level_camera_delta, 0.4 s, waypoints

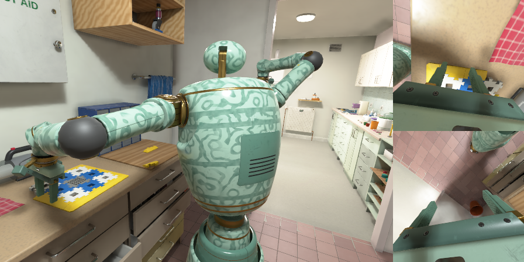R 392 117 1266, 0 100 0, -86 0 -51, 110. L -482 390 616, -12 99 4, -92 -13 36, 53. Base. Camera 445, 1 24 97, 100 -4 0

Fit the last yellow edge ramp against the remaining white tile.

R500500500 L548498655496512491500 B500500500
